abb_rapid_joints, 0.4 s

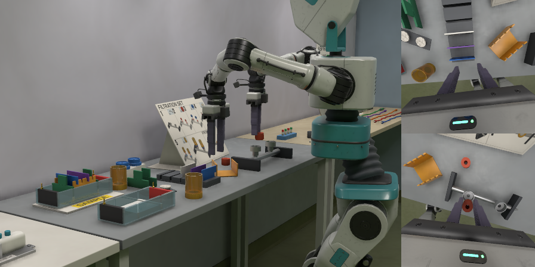R joints 115 56 -115 117 -79 81 -119, 403 -252 926, 0 0 -100, -8 -100 0, 31. L joints 112 23 -117 95 109 -71 52, 470 99 907, 0 0 -100, -19 -98 0, 56. Torso joints 330. Base. Camera -103 2023 1281, 31 -94 -15, -95 -31 0
T_ROB_R: MoveAbsJ [115.3,56.3,-114.6,116.5,-78.8,81.1,-119.1], vmax, fine, tool0;
T_ROB_R: g_MoveTo 31.3;
T_ROB_L: MoveAbsJ [111.7,23.5,-116.9,94.6,109.5,-71.4,52.2], vmax, fine, tool0;
T_ROB_L: g_MoveTo 55.9;
Set_torso [330.2];
Set_base [0.0,0.0,0.0];

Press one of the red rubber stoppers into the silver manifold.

T_ROB_R: MoveAbsJ [113.4,54.5,-115.0,114.1,-80.1,80.0,-119.2], vmax, fine, tool0;
T_ROB_R: g_MoveTo 21.5;
